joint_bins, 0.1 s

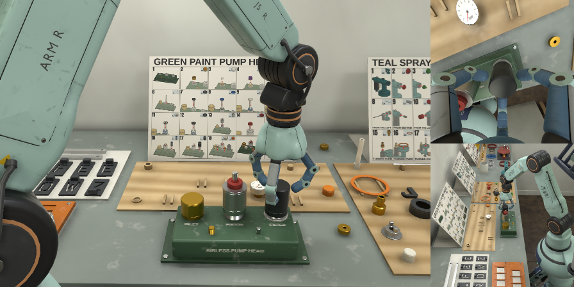R joints 50 21 110 8 43 85, 286 -350 100, 1 -1 -100, -77 -63 0, 53, tips 0 -34 135, 30 18 136, -30 18 136. Torso joints 280. Base. Camera -301 -240 501, 89 2 -45, 2 -100 0

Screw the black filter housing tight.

128 128 128 128 128 128 83 128 126 128 131 130 129 125 130 129 128 128 128 128
